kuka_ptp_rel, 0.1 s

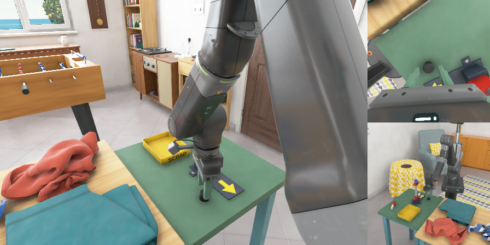R joints 26 42 101 0 36 -73, 416 -246 39, 0 0 -100, 73 -69 0, 48. Torso joints 411. Base. Camera 183 185 493, 52 -73 -44, -82 -58 -1

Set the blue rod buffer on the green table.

PTP_REL {A1 0.07, A2 -2.50, A3 -1.93, A4 1.53, A5 3.74, A6 4.57}
